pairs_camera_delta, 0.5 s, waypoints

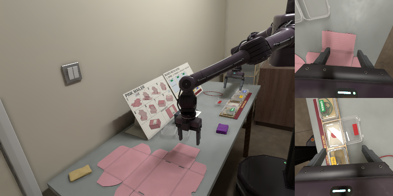R 633 -76 1355, -19 98 6, -71 -18 68, 102. L 203 204 884, 11 92 36, 81 12 -57, 78. Base. Camera 605, -11 -93 -36

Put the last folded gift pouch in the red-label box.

R: position x=+0 y=+0 z=+0 | L: position x=+0 y=+1 z=+0 rotation rx=+0.1 ry=+0.0 rz=+0.0 | base forward=+30 left=+130 turn_left=-5.6
